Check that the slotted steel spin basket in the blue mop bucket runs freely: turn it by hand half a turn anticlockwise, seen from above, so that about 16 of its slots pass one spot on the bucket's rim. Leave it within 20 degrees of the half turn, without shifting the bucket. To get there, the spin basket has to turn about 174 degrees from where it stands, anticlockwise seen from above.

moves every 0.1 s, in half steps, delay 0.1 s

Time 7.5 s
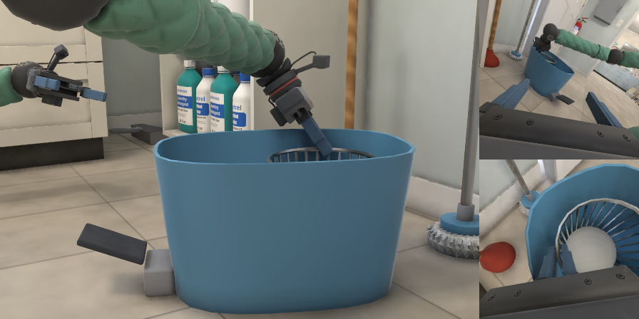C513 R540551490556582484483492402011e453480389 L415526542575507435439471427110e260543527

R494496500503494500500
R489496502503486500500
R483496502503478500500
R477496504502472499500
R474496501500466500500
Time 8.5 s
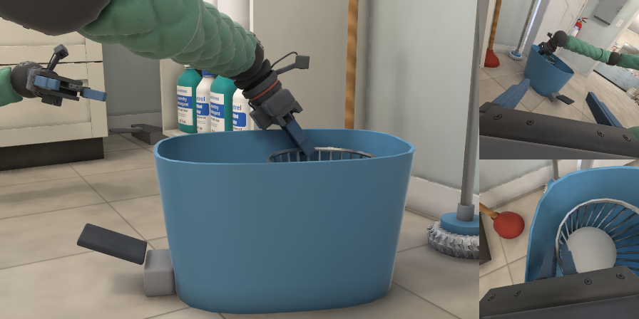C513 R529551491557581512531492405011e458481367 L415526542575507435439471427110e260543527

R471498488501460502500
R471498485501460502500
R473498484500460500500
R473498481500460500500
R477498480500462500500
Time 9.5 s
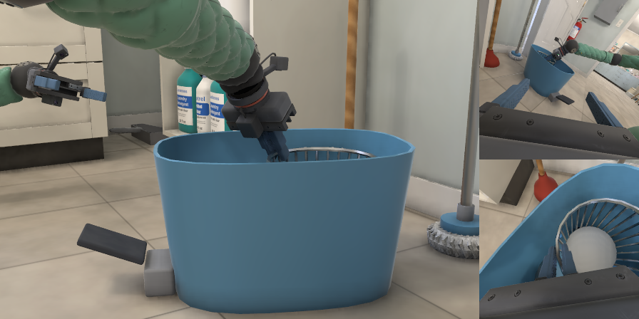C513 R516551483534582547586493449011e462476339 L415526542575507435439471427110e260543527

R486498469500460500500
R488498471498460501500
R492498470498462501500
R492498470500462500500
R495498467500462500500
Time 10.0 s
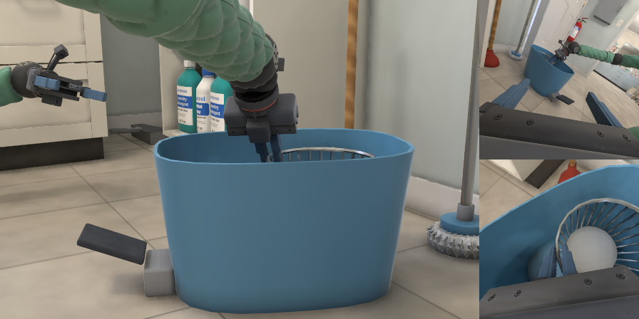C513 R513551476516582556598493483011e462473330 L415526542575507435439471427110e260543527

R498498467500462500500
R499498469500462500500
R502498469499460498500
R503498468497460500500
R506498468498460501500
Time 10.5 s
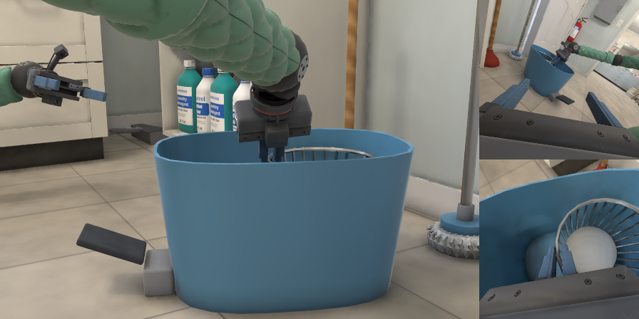C513 R512551468495582558598493518011e461474326 L415526542575507435439471427110e260543527

R509498468500462500500
R512498468500460500500
R513498470499460498500
R515498471497460500500
R516498473500462500500
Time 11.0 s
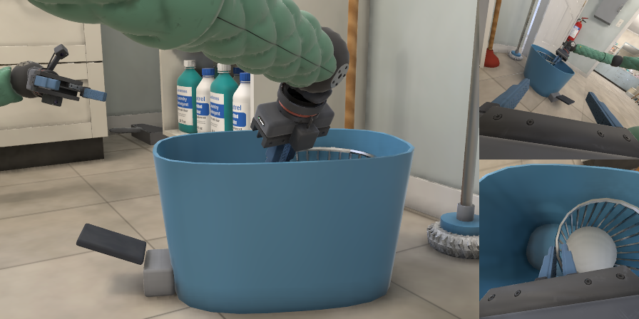C513 R514551460475582552585493552011e461476328 L415526542575507435439471427110e260543527

R517498474500462500500
R520498474500462500500
R521498476497460500500
R523498477497460500500
R525498480499462498500
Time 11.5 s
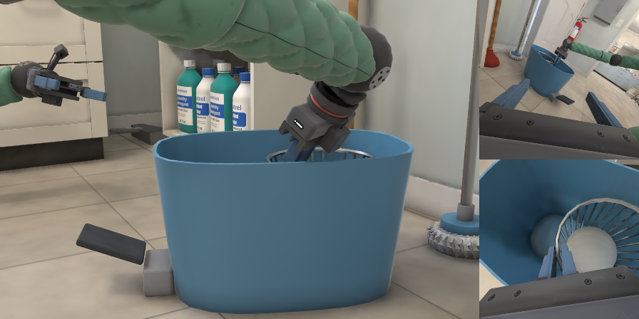C513 R518550454459582540562493578011e462476338 L415526542575507435439471426110e260543527

R527498482500460500500
R527498482500460500500
R523498487499466498500
R520498490499472498500
R516498494499478498500
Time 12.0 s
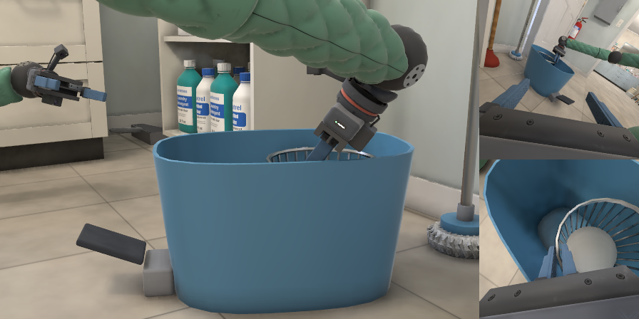C513 R524550449448582525534493594011e463473353 L415526542575507435439471427110e260543527

R512498495500486500500
R506498498500494500500
hold
hold
R500498500499500498515
hold
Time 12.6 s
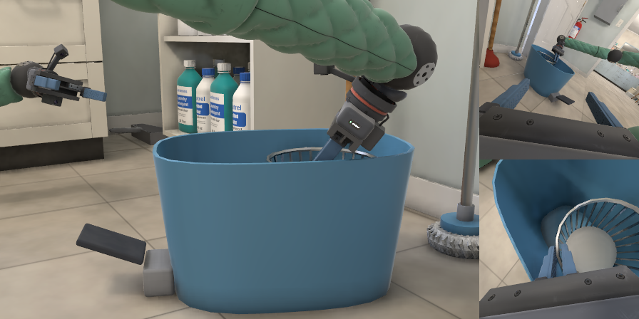C513 R526550449446582522527492596011e463473358 L415526542575507435439471427110e260543527

hold
hold
hold
R505490496
R509482495
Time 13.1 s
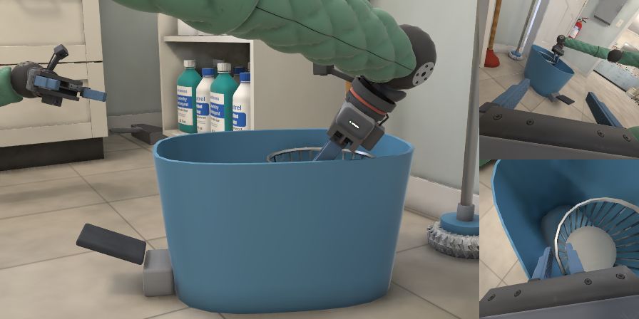C513 R526551449447582521527493596026e463473358 L415526542575507435439471426110e260543527

R515470492
R519464491500502497500
R526454487501504486500
R526442485500508470500
R518428478501512456500e516452388
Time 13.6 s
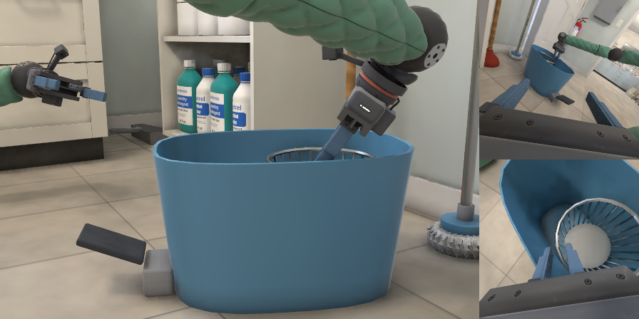C513 R530544447450584522528492596026e464469355 L415527542575507435439471427110e260543527

R500422476503514449500e511446368
R482422471503514449500 L500496500
R466430471503514449500
R457436469503516449500
R445442468505514448500
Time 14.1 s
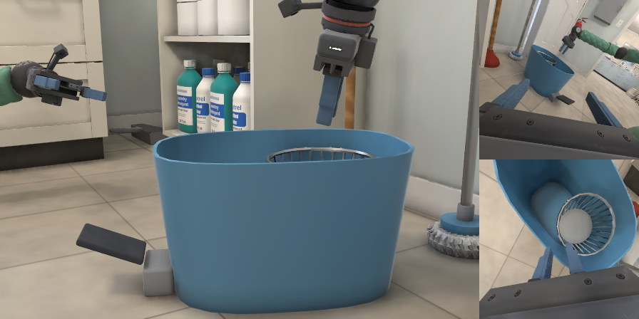C513 R528524440497596526533476591026e465452316 L415526542575507435439471426110e260543527

R440452465503514449500 L499498498
R437462465502514451500
R440470465503512455500
R449480470504510462500
R462490475502508472500
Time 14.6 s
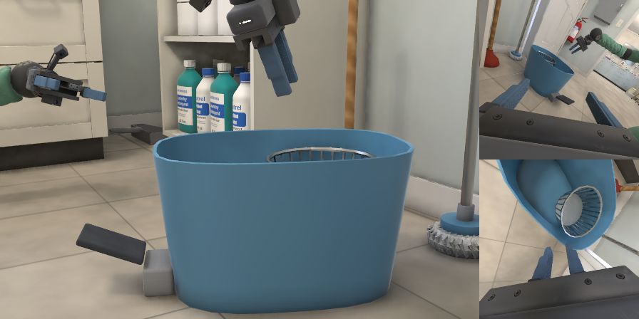C513 R515515433538589526530462587026e460447298 L415526542575507435439471427110e260543527

R475494484500506482500
R488494492499504490500 L500498500
hold
hold
hold
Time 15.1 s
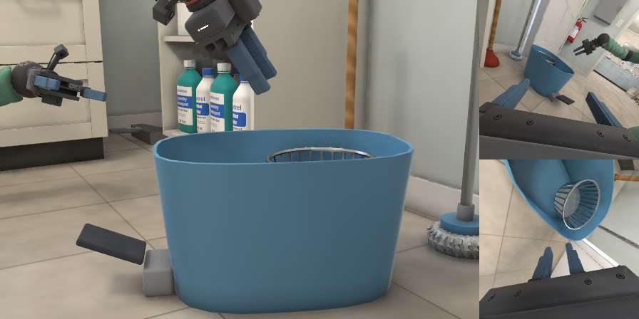C513 R509513429552582524528457586026e458448293 L415526542575507435439471427110e260543527

hold
hold
hold
hold
hold
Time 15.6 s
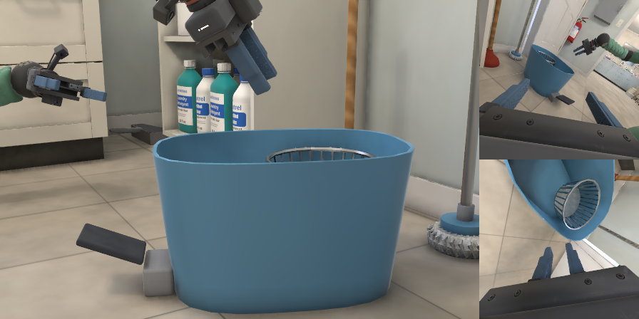C513 R509513429552582524528457586026e458448293 L415526542575507435439471427110e260543527

hold
hold
hold
hold
hold
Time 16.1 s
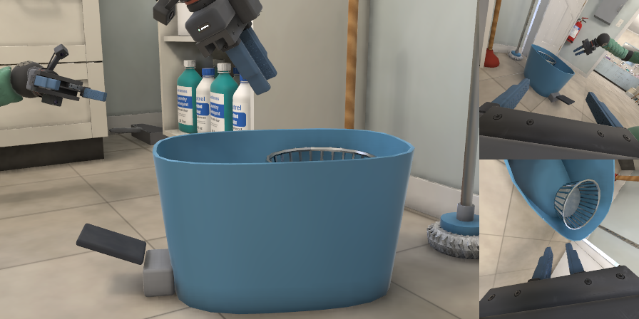C513 R509513429552582524528457586026e458448293 L415526542575507435439471427110e260543527

done
